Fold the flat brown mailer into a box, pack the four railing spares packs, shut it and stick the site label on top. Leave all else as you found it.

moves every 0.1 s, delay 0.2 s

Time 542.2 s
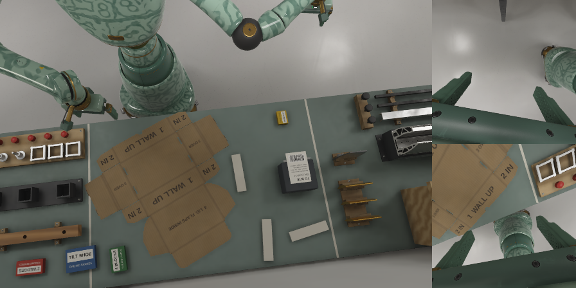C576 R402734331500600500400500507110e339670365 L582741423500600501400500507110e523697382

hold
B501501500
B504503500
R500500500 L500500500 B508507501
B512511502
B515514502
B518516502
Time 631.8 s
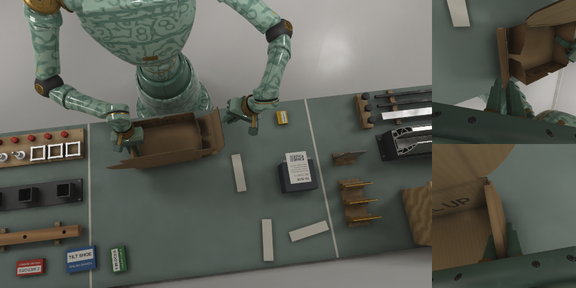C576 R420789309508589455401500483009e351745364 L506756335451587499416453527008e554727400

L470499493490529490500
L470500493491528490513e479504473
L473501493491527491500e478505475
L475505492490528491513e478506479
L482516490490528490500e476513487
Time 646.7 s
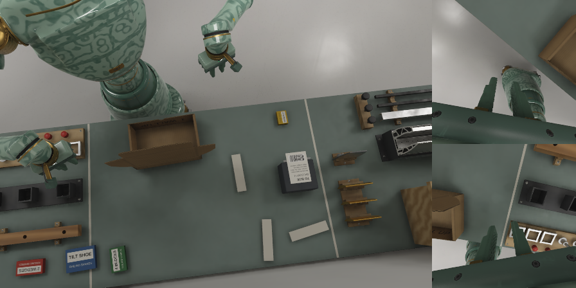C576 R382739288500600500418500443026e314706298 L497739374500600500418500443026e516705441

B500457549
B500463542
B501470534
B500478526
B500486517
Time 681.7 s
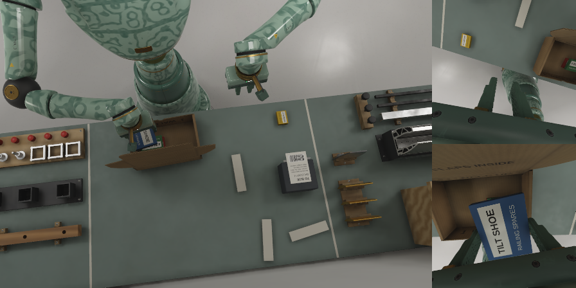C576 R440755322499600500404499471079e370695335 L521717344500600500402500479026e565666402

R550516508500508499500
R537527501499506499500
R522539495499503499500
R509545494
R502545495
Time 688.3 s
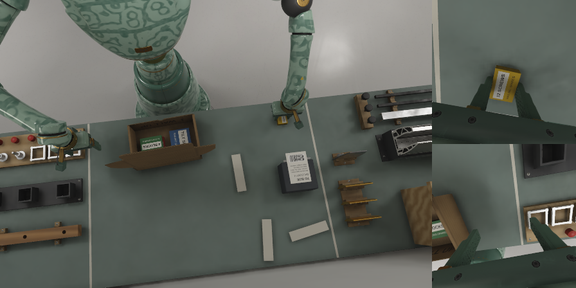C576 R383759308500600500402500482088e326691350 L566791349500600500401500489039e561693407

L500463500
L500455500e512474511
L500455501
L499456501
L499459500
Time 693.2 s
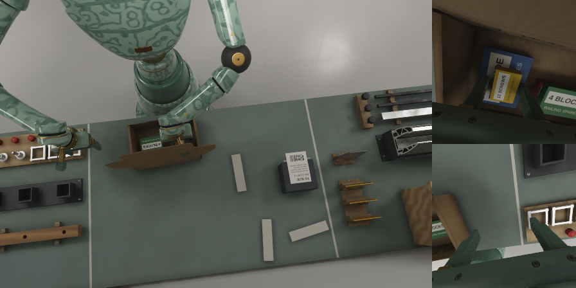C576 R383759308500600500402500482088e326690350 L463786323500600500402500482052e515706367

R514489489490474485500 L504449501
R514490490490474485492 L509452502499503501497
R514490489489474484500 L522462502493512504500
R514489489489474484493 L534473502488520508500
R515489490489474485500 L541480503486524510500
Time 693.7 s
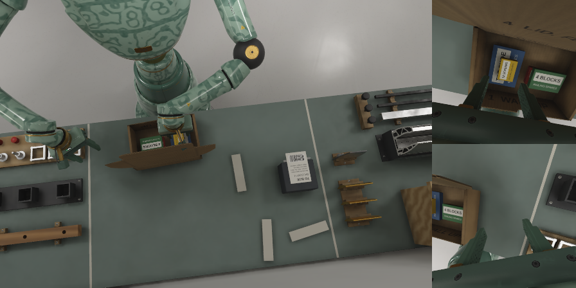C576 R390754302530595489424518438064e320692356 L468762324497600495401497490049e529695367

R514490491490474485492 L545482504485525510495
R514490490490474485500 L546483503484526510500
R514490489489474485492 L545484503485526510497
R514490489489474484500 L545484504486525510500
R514491490489474484492 L543484503485525510500
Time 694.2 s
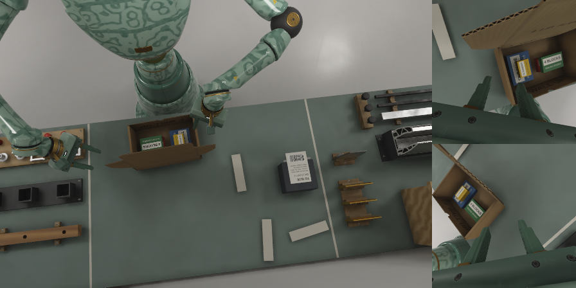C576 R398749296561579496470518407041e322696356 L492752325470592476410481540041e556691393

R514490490489473485500 L538484499484526510500
R513491491490475486500 L530486494484526510495
R508494494493485491500 L513489485484526510500
R503498498 L495493476484526510500
L479497470484526510500
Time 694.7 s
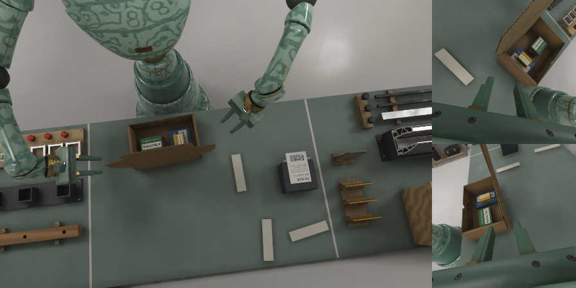C576 R405744292577562514515504401033e335701350 L509745322440576473443484581036e562688406

R499500500500500500500 L473499469485524509500
L482499480491514506500
L493500493497505502497
hold
hold
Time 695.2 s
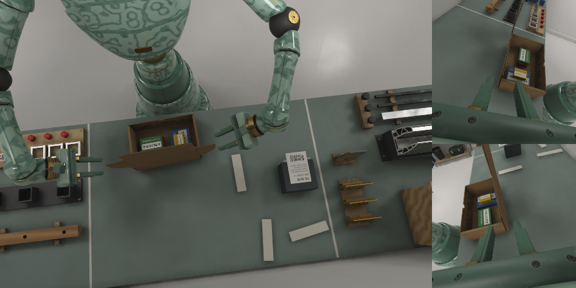C576 R405744291578561514516503401033e335701350 L500744310423561483475496597033e551697391

hold
hold
R511510502500500500494 L489508498500500500494
R521519504500500500482 L479517495500500500483
R520518504 L479517494
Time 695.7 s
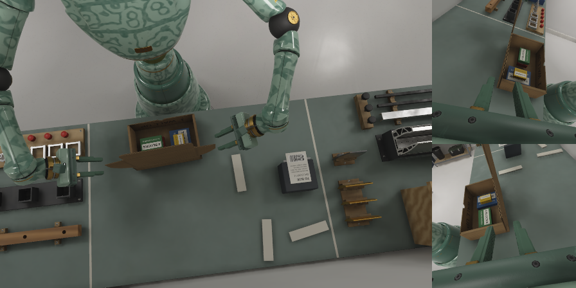C576 R407746292578562514516503401028e336702349 L498746310423562483475496597027e550698390

R515513503 L485512496
R508506502 L492506499
R502501501500501500484 L497501500499500500484
hold
R500500501500502500500 L500499501500498500500
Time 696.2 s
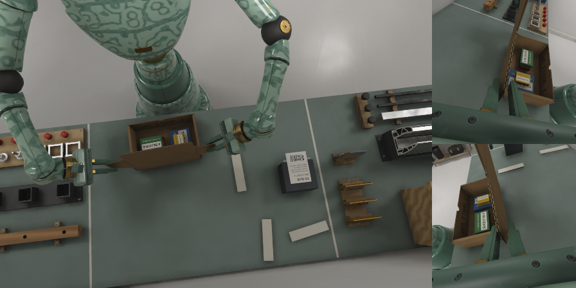C576 R414752293578561514516503401002e341706349 L491752308423562482475497597003e546702388

R500500504500512501500 L498500505500488499500
R499500509499524501500 L496500510499477499500e523496531
R500500514498529501500 L495501513499473498500
R501501513499529500500 L494502512499472498500
R502501511499526500500 L494502510499475499500
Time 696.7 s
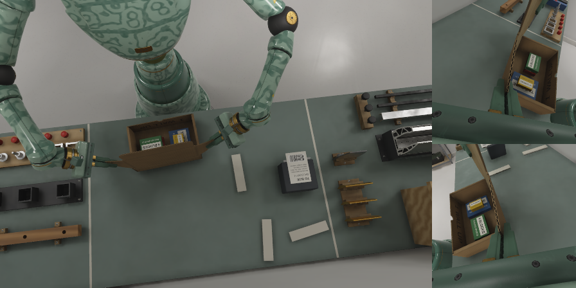C576 R414752296578562489485501401002e329707359 L490751311433562460448499585003e554700399

R502501510500522500500 L493502509500480500500e501508517
R503501510500521499500e498517522 L492503509499480500500e490528523
R505502511498524499500e510535533 L491504509497476500500e479543527
R507503512497527498500e523545542 L490504509496473500500e468550529
R507503511497528497500 L490504507496473501500e456551527
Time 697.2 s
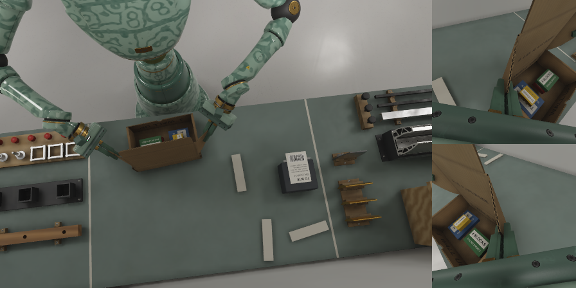C576 R416752302564560452442497419002e324715374 L486751316459559431415502553003e552709412

R506503510496528496500 L491505506495473501500e448548526
R506505510494527495500 L491507507492474502500
R505506510492526494500 L492508508490475502500
R504507511490526493500 L493510508488475502500
R503508511489523493500e557507553 L495511509487477502500e439517527
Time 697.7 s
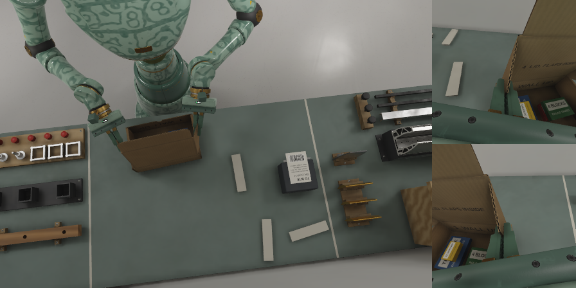C576 R420754308534547419408497460002e351738404 L480753321498547412400503504003e522734429

R500509510487517493500e543499543 L497512510486483502500e461508520
R498510509486512494500e530496532 L499512509486488501500e481503511
R498511509486510495500e518497519 L500513509485490500500e486502506
R497513508484506497500e499499502 L502514509484493498500e491501503
R496515507482502498500 L503516509483496496500
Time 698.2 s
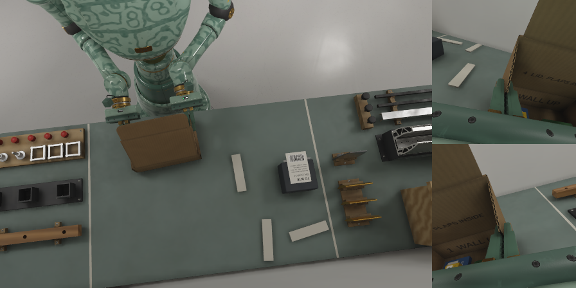C576 R422759314513520403401504487003e372738425 L476758325521519404403496478003e504739438

R496511506484501498500 L503513507485498497500
R496505503491501499500 L503508504492498498500
L503503502499498500500
R497499499
hold
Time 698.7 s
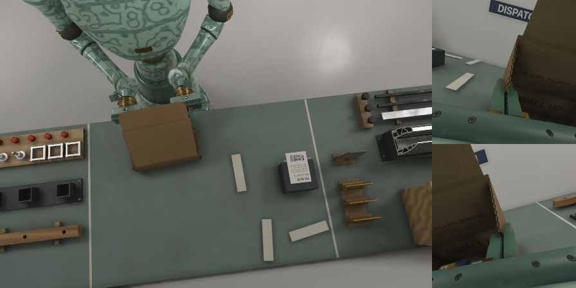C576 R421764317515499401401504485002e365739419 L476762328522498402402496478003e504739437

R497499498500502500520
hold
hold
hold
R498499508
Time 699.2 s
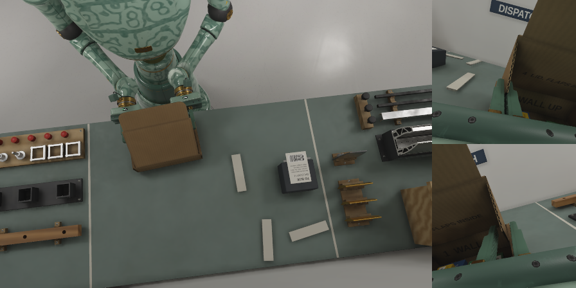C576 R421763317513499401401504487022e366739420 L476762328523498403403496477002e504739437

R494498529
R488494537501498505500
R480484521504493515500
R475477505507489522508
R479475497506489522500e475487516
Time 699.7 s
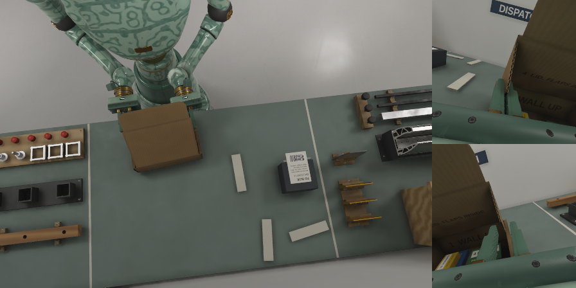C576 R415760328518504402402494482022e357735430 L476762328523498403403496477002e504739437

R484475494504490519500e469491497
R487475492504490519509e455492475
R493474485506490520500e448491448
R499472479507489522500e456490430
R505471473508488524508e472490423
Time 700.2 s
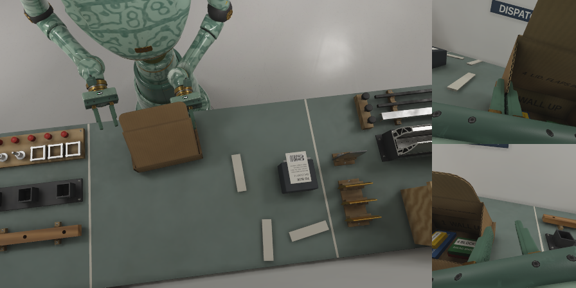C576 R406746324532524408416462461039e335729422 L476762328523498403403496477002e504739437

R511470468509488525500
R518471471509487526507
R525474479510486527500
R533480492510485528508
R542488507510485529500
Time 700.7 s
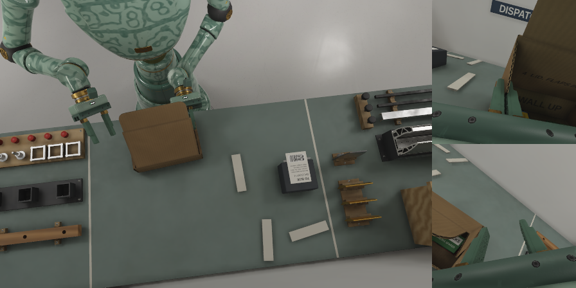C576 R413730309533554423454437437054e335726381 L476762328523498403403496477002e504739437

R546494517509486528508
R546496521509486528500
R539500523508488525507
R526507525505492518500
R512518523503495510503
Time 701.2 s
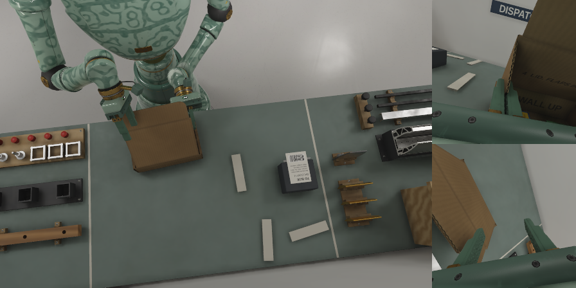C576 R437726317516579441508440421077e375729365 L476762328523498403403496477002e503739437

R502526518
R499533511503500501500e476501498
R499537501506501501500
R500536494513501502500
R501531493520500503500
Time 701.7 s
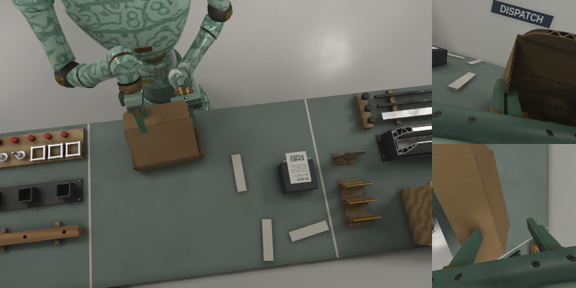C576 R440740325510584447518446418079e374730367 L477763328524497403403495477003e504739437

R500525494520500503483
R499518495514501503500
R498512496508501501460
R498506498503501500500
hold
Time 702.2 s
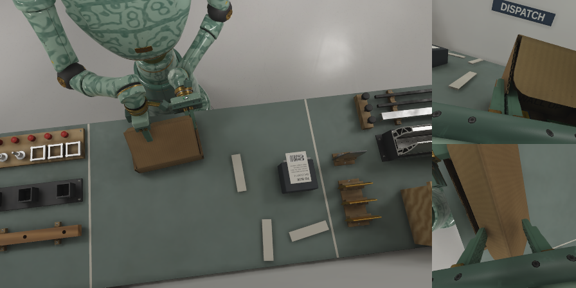C576 R441751322505596473520473406040e379729365 L477763328524500403403496476003e503739437

hold
L499498500
hold
hold
L499498500499501500520
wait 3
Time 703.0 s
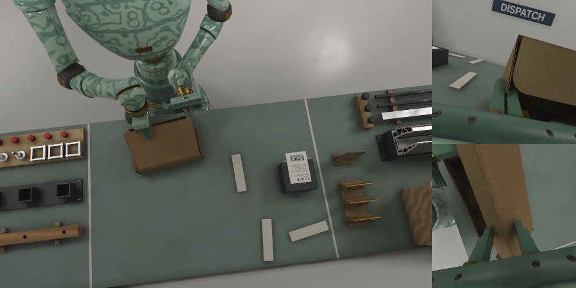C576 R441751322505596473520473406039e379729365 L477763328524499403403496476019e503739437

L498501512
L493501533
L501499543501501497500
L521497535503501491500
R499506500497500499500 L539496525504502487500
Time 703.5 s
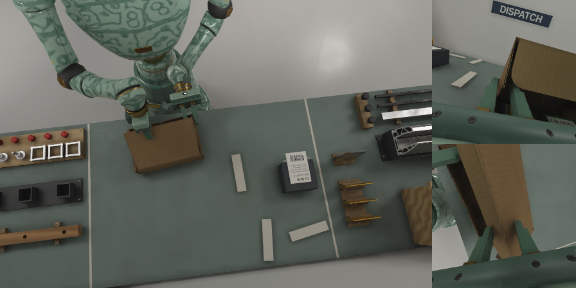C576 R441751322505596474520473406039e379729365 L475763338523499403403496477022e506737446

R500514502490499497500 L546496517504503485500
R501520504485498496500 L548497508505503482500
R499520505483498496500 L548500497507503479500
R498520505483499496500 L549503489508504476504
R498519505484500496500 L549504484507504476500
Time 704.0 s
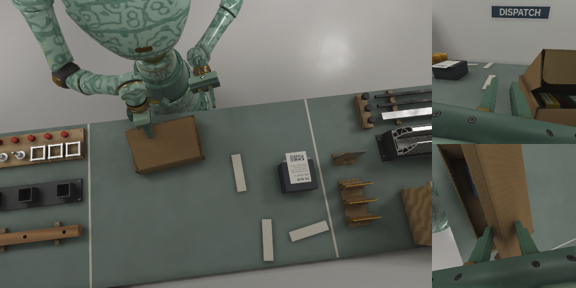C576 R441757324510590458521457412038e370731368 L498761348518501402405527483022e528727454

R497519507488500496500 L549505482507503476500e533482484
R496520510496500498500 L548505482508503476500
R495516512507500501510 L547505482508504476504
R494508513517500504500 L548504482508504476500
R495501513523500506514 L548504483508503476500
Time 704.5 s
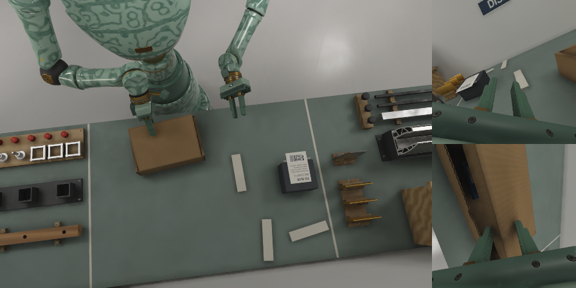C576 R441767329514581442519441422043e362732372 L525764339512508401427568497031e546717445

R495499516526500507500e521502502 L548505482508503476500
R496502513516500504516e512501502 L548506482508504476504
R498512507499500500500 L548506483508504476500
R499518503491500498500 L547505484508504476500
R499519503493500498500 L549504483508503476500
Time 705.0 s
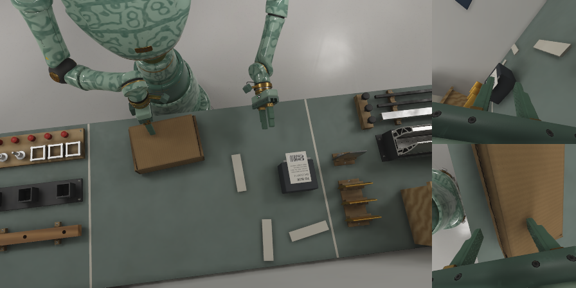C576 R439768336507596472523471407080e367733374 L552768328510517402466593513034e554709435

R499517502 L537504487507502482500
R499517501 L518502494
R499512501 L503500499501500498500
R499505501
hold
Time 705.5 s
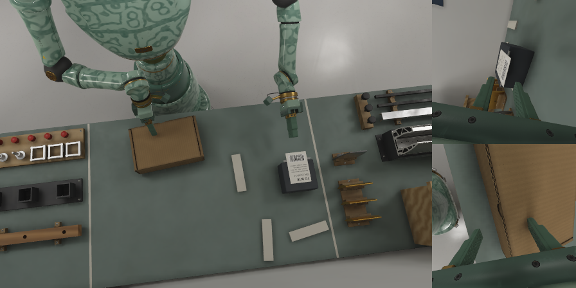C576 R438777336509592463523462410081e364733375 L571770322512524404497597524034e556707428

R499504501
hold
hold
hold
L499500500
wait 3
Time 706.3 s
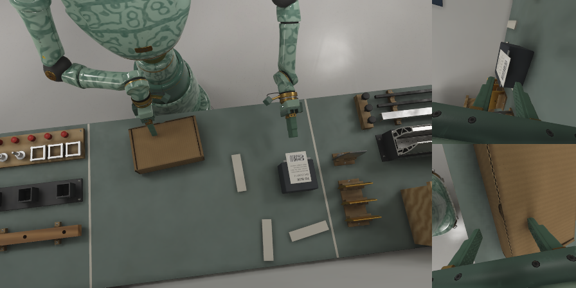C576 R438777337509592462522461411081e364734375 L570770322512524404497597524034e556707428

L503506479500500500496
L505510460500500501488
L504508464
L503505479
L502502492
L500500498500500500478
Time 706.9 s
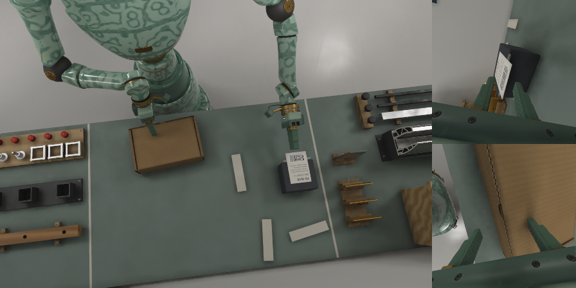C576 R438777337509592462522461411081e364734375 L571773309511524404497597524022e551711413

hold
L500500500
hold
R499501500502500500493 L500500501
R498484497504500501500 L499494507
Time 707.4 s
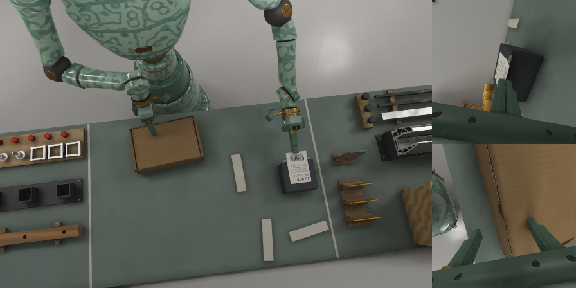C576 R438777337509592462522461411081e364734375 L572773308511524403497597523000e551711412

R495466491507500502468 L498487514
R492465478515501504500 L498478518500500499500
R490476466522502505474 L498472515
R492486457522502505500 L498465510500500500500
R495493455518501504479 L498460507
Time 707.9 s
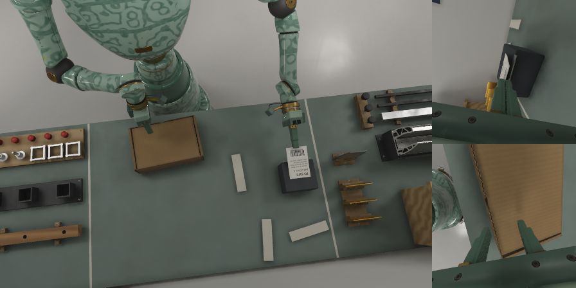C576 R436766330505598479523478405034e371731368 L571766314512524404497597524000e556706424

R500501455510500502500 L498473505
R504508457 L498491502
R503507472
R501502490
hold
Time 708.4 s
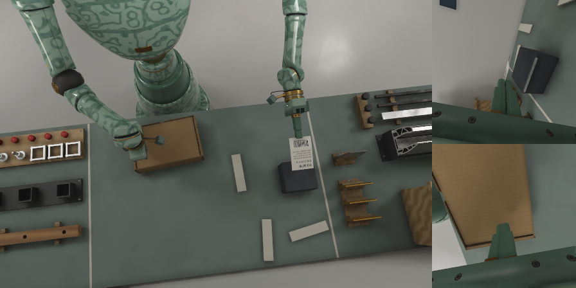C576 R435766306500600502522502402000e382719353 L571753316512524404497597524000e560700430

hold
hold
hold
hold
hold
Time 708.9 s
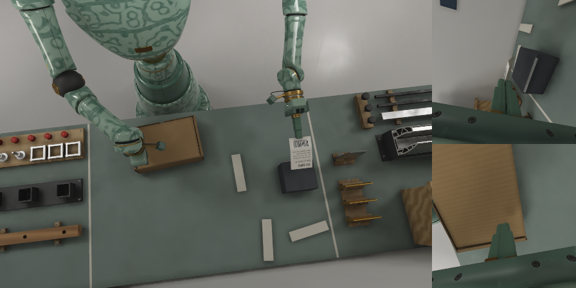C576 R435766305500600500522500402000e382719353 L571754316512524404497597524000e560701430

hold
R500500500 L479500503
L457500506500499500500
L448501508
L448501507500499500500e496507502
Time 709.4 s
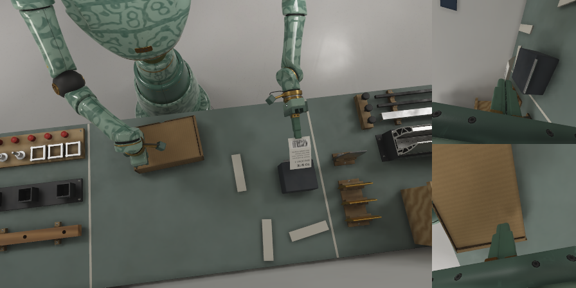C576 R435766305500600500522500402000e382719353 L564754317512524404497597524000e559702432

L450501507500499500500
L450501507500499500500
L450501507500499500500
L450501507500499500500
L450501507500499500500
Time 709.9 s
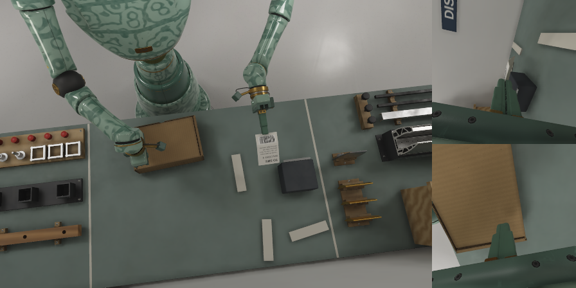C576 R435766305500600500522500402000e382719353 L536754321514524404496597524000e554710433

L450501506500499500500e478524497
L450501507500499500500e476524496
L450501507500499500500e472525497
L450501507500499500500e468525497
L449501507500499500500
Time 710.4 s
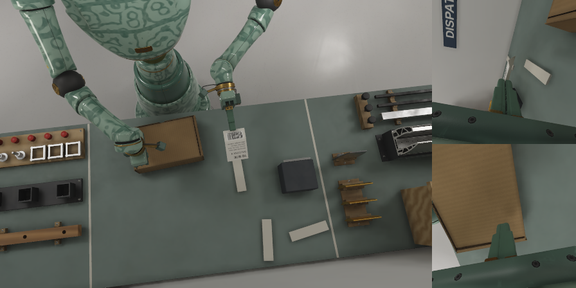C576 R435766305500600500522500402000e382719353 L508754325517524404496597524000e541723432

L450501507500499500500
L449501507
L451501507500499501500
L450502507e459515496
L449502506500499500500e458512494
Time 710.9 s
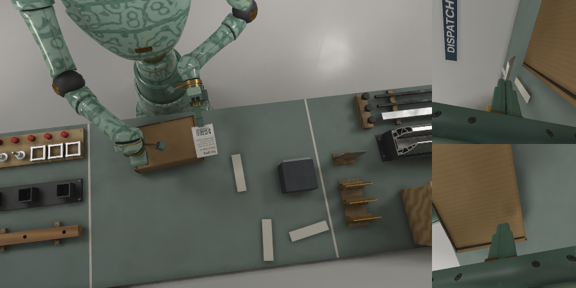C576 R435766305500600500522500402000e382719353 L479755329518524405496597524000e519736431

L451504505e457510494
L458510503502499500500e463507494
L468517499504499501500
L479521498505500502500
R502500501 L487523499505501501500
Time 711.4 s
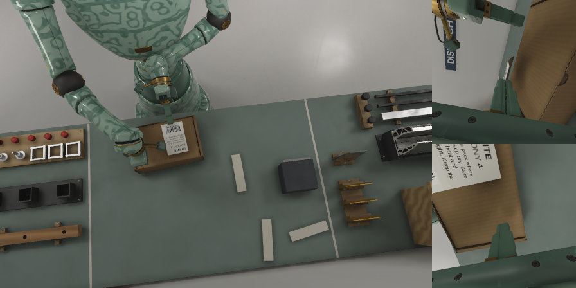C576 R435766305500600500522500402000e382719353 L453758331521526406495597525000e497741428

R515503505 L494523501505501501500
R528505509 L498521502504500501500
R533506510500501500500 L501512502
R532507510 L501504501
R525511508
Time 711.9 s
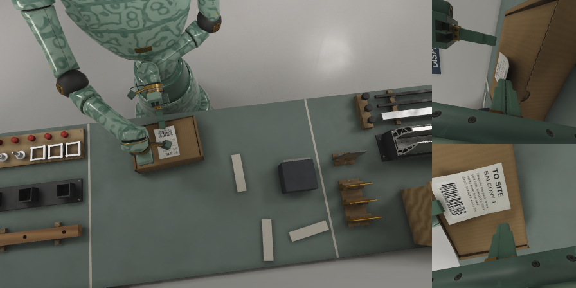C576 R443768307500600500522500402000e390718354 L448770331520533408493594533000e493741427

R516513505
R507512502 L500500500
R502509501
hold
L500500500501500500500
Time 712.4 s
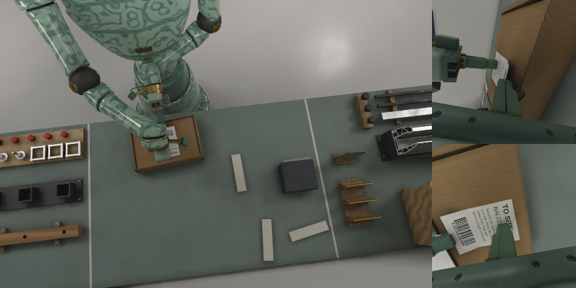C576 R452773310500600500521500402000e396716354 L448770331520533408493594533000e493741427

hold
hold
L500497500
L500494500501500500514
R501507501 L500494501
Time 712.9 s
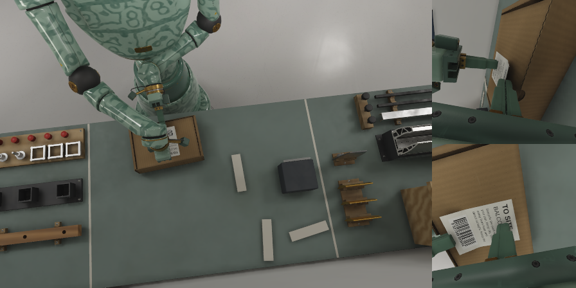C576 R452773310500600500521500402000e396716354 L448770331520534408493594533000e493741427

hold
hold
L500499501
L499498510
R500506502 L501496521500500500509
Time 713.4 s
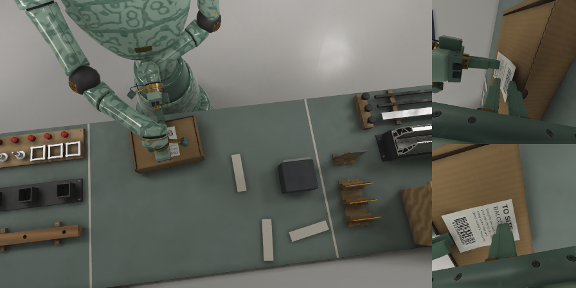C576 R452773310499600499521500402000e396716354 L448768332520534408493594534014e493741428

R499499506 L515494525
R498491512 L530491523499500500511e533495521
R496490520 L539490522
R495496525 L541490520500500500509
R495505517 L542490519
